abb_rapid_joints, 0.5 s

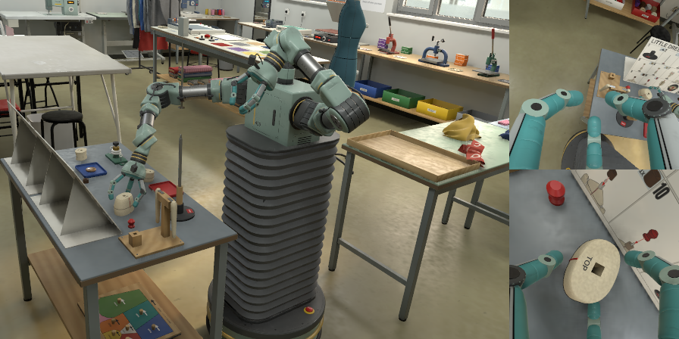R joints 83 40 -110 96 -137 44 -56, 614 -166 41, 50 29 -82, 50 -87 0, 84, tips 0 -51 147, 43 25 147, -44 25 147. L joints 122 57 -65 122 -131 132 -27, 430 270 499, 64 -6 -77, 52 -70 49, 32, tips 0 24 146, 21 -12 146, -21 -12 146. Torso joints 335. Base. Camera 1263 1394 882, -58 -72 -38, -80 60 8
T_ROB_R: MoveAbsJ [82.9,40.5,-109.8,95.7,-136.5,43.5,-56.3], vmax, fine, tool0;
T_ROB_R: g_MoveTo 84.4;
T_ROB_R: Set_thumb [0.0,-50.6,147.0];
T_ROB_R: Set_index [43.0,24.9,147.0];
T_ROB_R: Set_middle [-43.7,25.1,146.6];
T_ROB_L: MoveAbsJ [121.7,57.2,-65.2,122.0,-131.0,131.6,-27.4], vmax, fine, tool0;
T_ROB_L: g_MoveTo 32.2;
T_ROB_L: Set_thumb [0.0,24.1,146.3];
T_ROB_L: Set_index [21.1,-11.7,146.5];
T_ROB_L: Set_middle [-20.9,-11.8,146.4];
Set_torso [335.0];
Set_base [0.0,0.0,0.0];

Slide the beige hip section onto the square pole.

T_ROB_R: MoveAbsJ [82.8,40.5,-109.8,95.8,-136.6,43.5,-56.2], vmax, fine, tool0;
T_ROB_R: g_MoveTo 70.5;
T_ROB_R: Set_thumb [0.0,-42.1,147.0];
T_ROB_R: Set_index [35.6,21.1,147.0];
T_ROB_R: Set_middle [-37.4,21.8,146.6];
T_ROB_L: g_MoveTo 32.3;
T_ROB_L: Set_thumb [0.0,24.6,146.4];
T_ROB_L: Set_index [20.9,-11.1,146.8];
T_ROB_L: Set_middle [-20.2,-11.4,146.6];
